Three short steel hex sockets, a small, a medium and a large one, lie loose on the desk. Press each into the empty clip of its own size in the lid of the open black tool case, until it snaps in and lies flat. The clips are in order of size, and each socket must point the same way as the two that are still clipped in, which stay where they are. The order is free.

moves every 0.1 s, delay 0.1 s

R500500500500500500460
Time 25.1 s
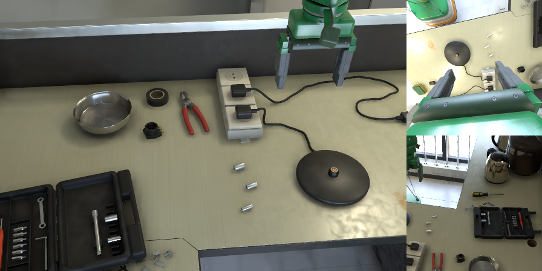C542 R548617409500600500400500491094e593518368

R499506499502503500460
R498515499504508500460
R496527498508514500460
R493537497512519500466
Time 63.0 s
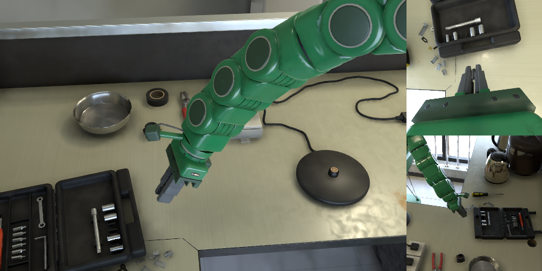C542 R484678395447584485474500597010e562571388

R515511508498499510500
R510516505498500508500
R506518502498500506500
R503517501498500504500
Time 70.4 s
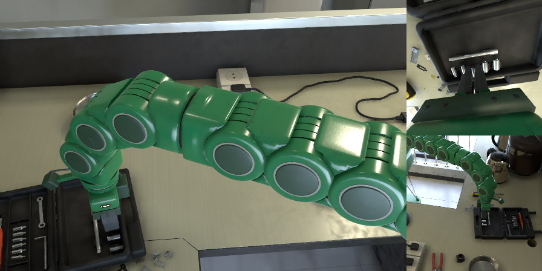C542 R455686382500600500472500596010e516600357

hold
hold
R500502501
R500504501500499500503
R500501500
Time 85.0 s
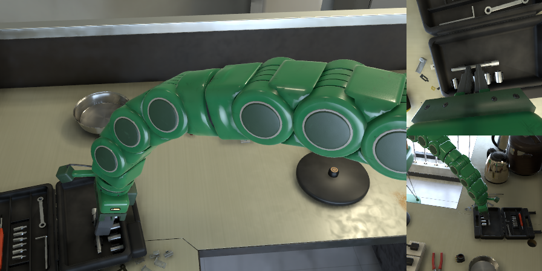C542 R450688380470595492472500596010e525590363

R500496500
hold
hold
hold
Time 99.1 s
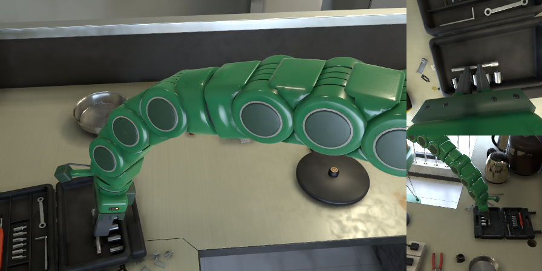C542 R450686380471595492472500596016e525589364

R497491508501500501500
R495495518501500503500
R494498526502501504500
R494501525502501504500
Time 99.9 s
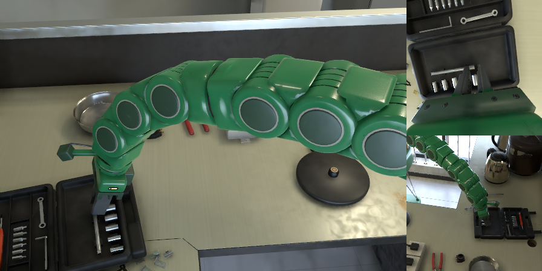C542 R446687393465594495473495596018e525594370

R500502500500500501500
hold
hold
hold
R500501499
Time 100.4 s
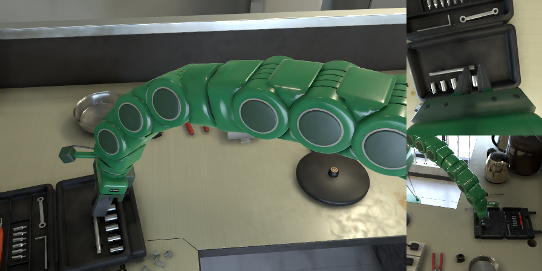C542 R446687393464593495473495596018e526594370

R501502498500500500491
hold
hold
hold
hold
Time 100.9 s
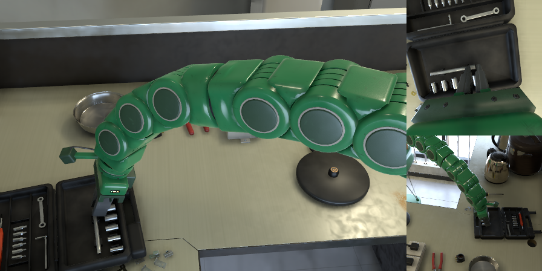C542 R446687392464593495473495596013e526594370

hold
R500499500
R500497500
hold
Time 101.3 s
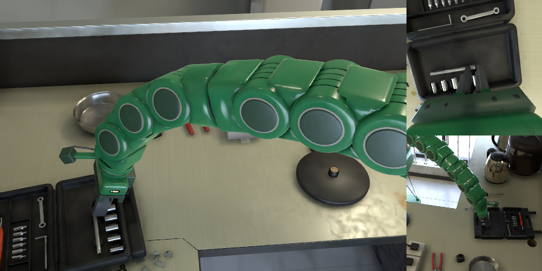C542 R446687392464593495473495596013e526593370

R500497500
hold
R500498500
hold
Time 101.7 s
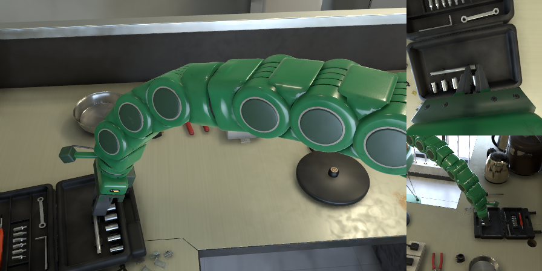C542 R446687392464593495473495596013e526593370

hold
R500501500
R500503500500500500510
R500502500500500500505
hold
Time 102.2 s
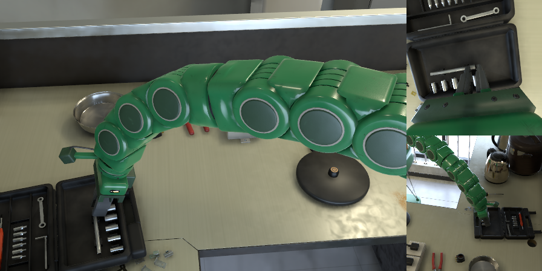C542 R446687393464593495473495596018e526594370

hold
hold
R500498500
R500494499501500500495
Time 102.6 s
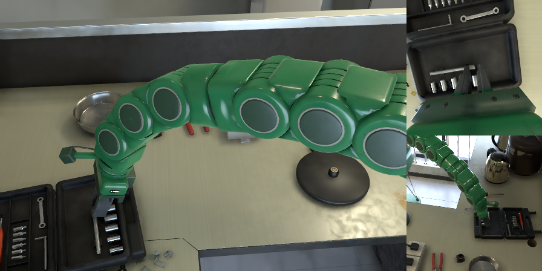C542 R446687392464593495473495596018e526593370

R500491497
R500490493500500499500
R503493485499500498500
R507498476499500498500
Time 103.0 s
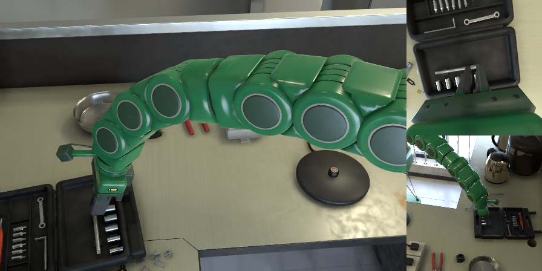C542 R447683388465594495473495596013e526590368

R510501467498500497500
R513502462498500496500
R511499465498500497500
R509500470
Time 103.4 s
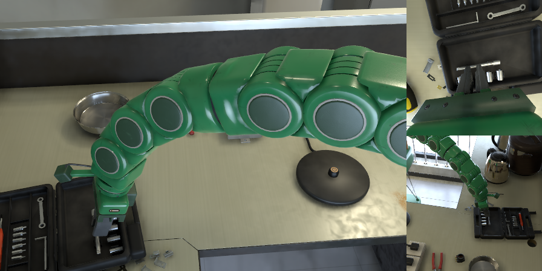C542 R452684372469595493473499596013e526583359

R506503479499500498500
R504506487
R502509494
R501509498
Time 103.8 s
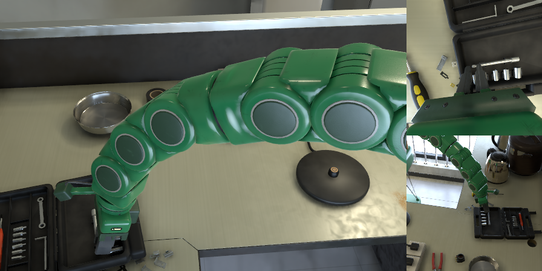C542 R453686368470595492473499596013e526583355

R501506500
R501502500
hold
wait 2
R500500499
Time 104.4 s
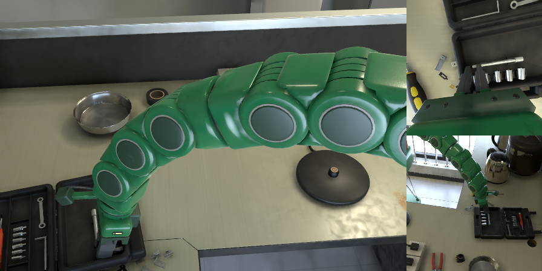C542 R453688368470595492473500596013e526584356

R500500498
hold
hold
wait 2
R501501500500500500494
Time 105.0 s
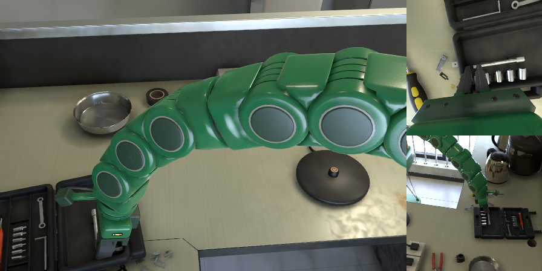C542 R453688367470595492473500596013e526584355

hold
hold
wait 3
R500499500
R500497500
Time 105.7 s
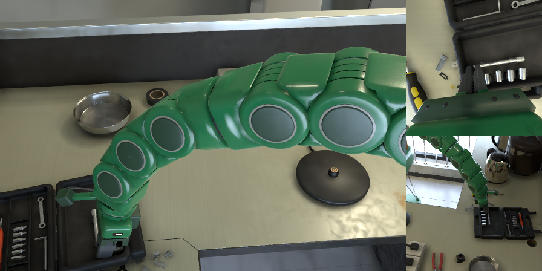C542 R453688367470595492473500596008e526583355

R500496500
hold
hold
hold
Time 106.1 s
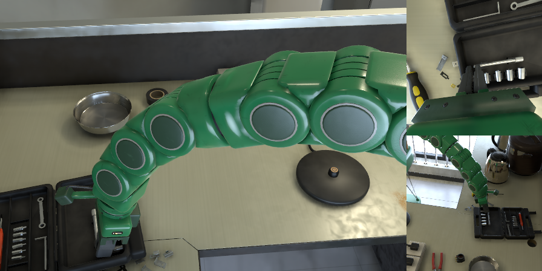C542 R453687367470595492473500596008e526583355

R499490499
R499480499
R501474502
R505475507
R514483516
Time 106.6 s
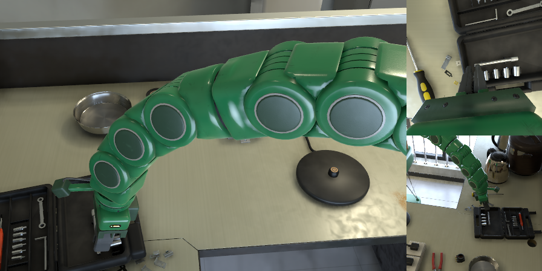C542 R454679368471595492473500596008e528576355

R524494525
R533500534
R538501539
R540502538
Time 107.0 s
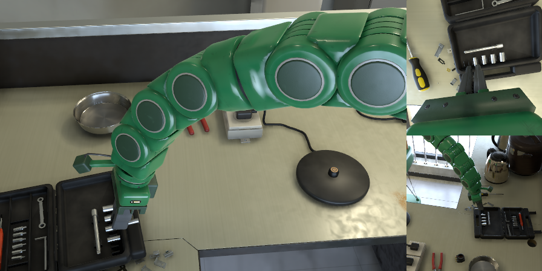C542 R468676382470595492473500596008e538571366

R536502535
R528504528
R521507521
R513512513
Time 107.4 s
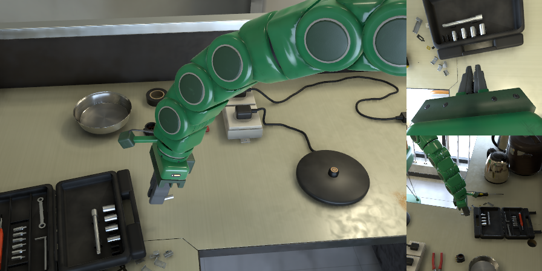C542 R480678394470595492473500596008e546569376

R508517508
R503520504
R501520501
R500516500
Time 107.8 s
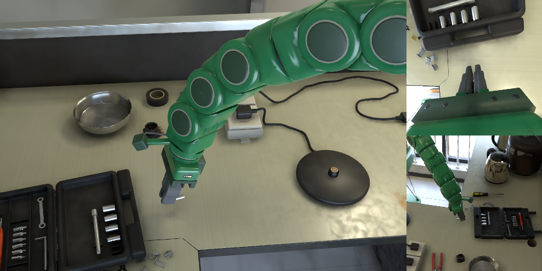C542 R483685397471595492473500596008e546575379

R500511500
hold
hold
hold
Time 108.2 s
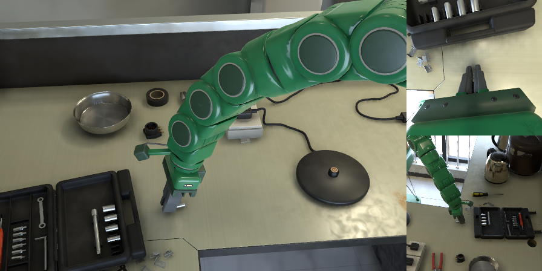C542 R483690396471595492473500596008e545577379

R500500501
hold
hold
R500499500500500500520
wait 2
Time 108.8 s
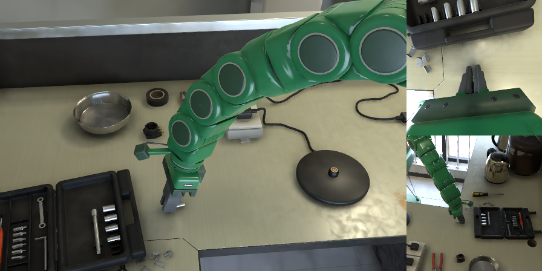C542 R483690397471595492473500596008e545577379

hold
hold
hold
hold
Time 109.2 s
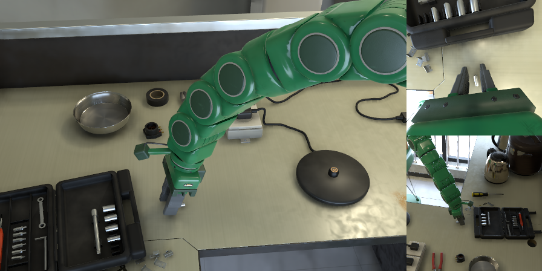C542 R483690397471595492473500596028e545577379

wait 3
R504500501501500494500
R508501502503500488500
R511503502505500484500
R513504503505500482500
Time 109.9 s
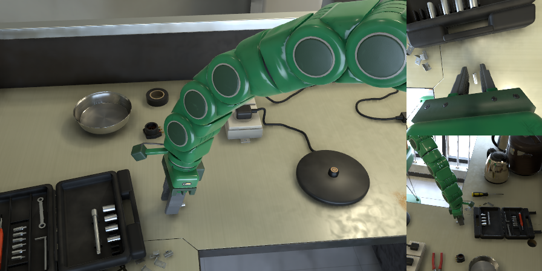C542 R485690397485599496473500596028e540578376

R511503502504500486500
R507503501503500491500
R503501501501500495500
hold
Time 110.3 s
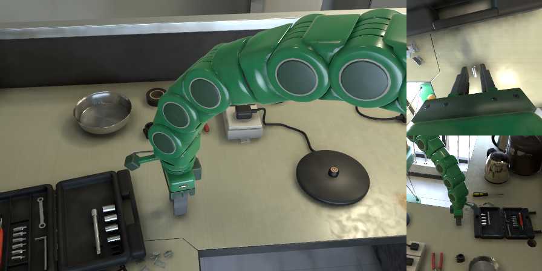C542 R489691398500600500473500596028e535581373

hold
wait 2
R500500500
R500500500500500500479
R500500500
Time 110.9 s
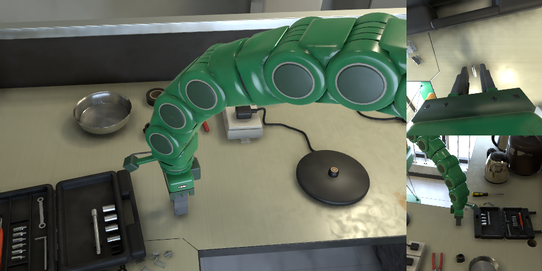C542 R489691398501600500472500596027e535581373

hold
hold
hold
R500500500500500501497
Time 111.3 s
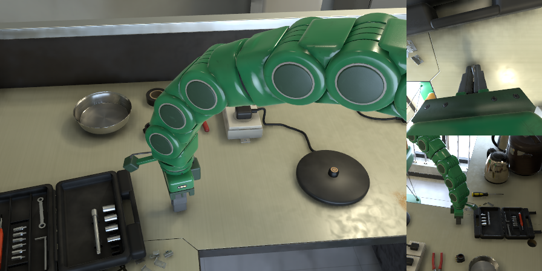C542 R489691398500600500472500596008e535581373

hold
hold
R500489500
R499478499
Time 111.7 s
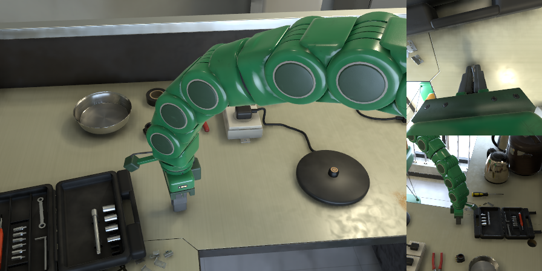C542 R489688398500600500473500596008e536579373

R495470496
R489470490
R479479479500500499500
R470489469
